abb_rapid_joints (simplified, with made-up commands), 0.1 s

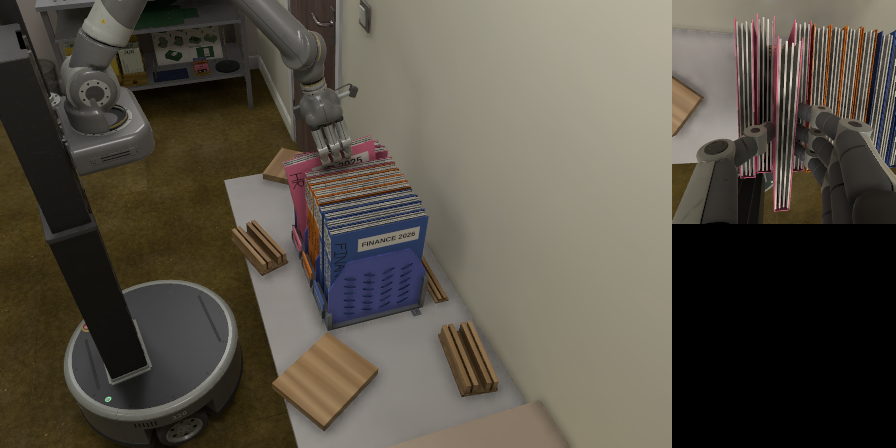R joints 1 30 -37 107 17 42 38, 558 -309 354, 20 -15 -97, -22 -97 11, 19, tips 0 -22 175, 30 21 179, 0 21 178, -30 21 179. Torso joints 867. Base. Camera -17 -1356 1181, 36 65 -67, 88 -48 1
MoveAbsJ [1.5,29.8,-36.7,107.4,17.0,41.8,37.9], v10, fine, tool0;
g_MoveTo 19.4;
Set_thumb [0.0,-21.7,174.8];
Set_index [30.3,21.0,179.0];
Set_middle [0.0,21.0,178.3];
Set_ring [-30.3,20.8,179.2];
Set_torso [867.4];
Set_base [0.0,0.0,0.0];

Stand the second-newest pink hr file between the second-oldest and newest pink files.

MoveAbsJ [1.3,29.0,-36.5,109.2,18.1,39.3,38.0], v80, fine, tool0;
g_MoveTo 4.4;
Set_thumb [0.0,-2.2,167.1];
Set_index [30.3,10.9,175.0];
Set_middle [0.0,9.0,173.7];
Set_ring [-30.3,8.0,174.7];
Set_base [-0.2,0.0,0.0];
